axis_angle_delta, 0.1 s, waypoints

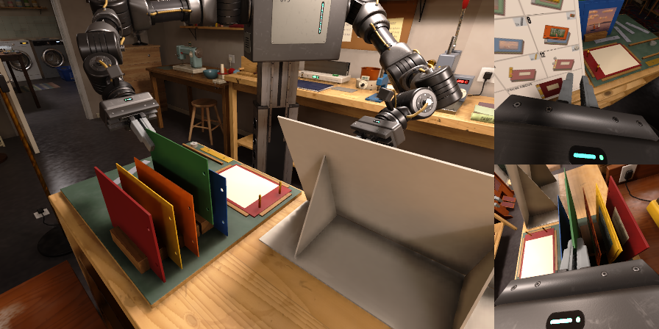R 612 -492 179, 65 49 -58, 59 -81 -2, 4. L 665 -68 135, 20 -86 -48, -98 -14 -15, 15. Base. Camera 1156 -391 413, -86 17 -48, 19 98 0

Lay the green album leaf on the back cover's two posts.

right position: 0.0 -0.1 8.0; rotation: 0.83 0.56 -0.01 5.0; gripper: 0.0
left position: 0.0 0.0 0.0
base: 0.0 0.0 0.0
